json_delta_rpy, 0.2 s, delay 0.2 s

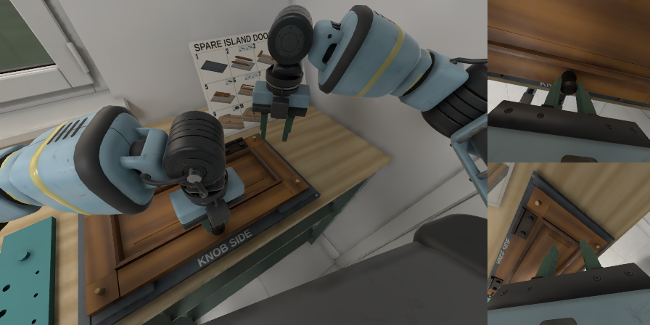R 520 -200 142, 0 0 -100, -45 -89 0, 42. L 375 -16 72, 0 0 -100, 24 -97 0, 28. Base. Head -17 49. Camera 205 -23 438, 63 -20 -75, -30 -96 0

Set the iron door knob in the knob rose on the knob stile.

{"left": {"position": {"x": -0.1, "y": 0.4, "z": 0.1}, "grip": 0.01}}
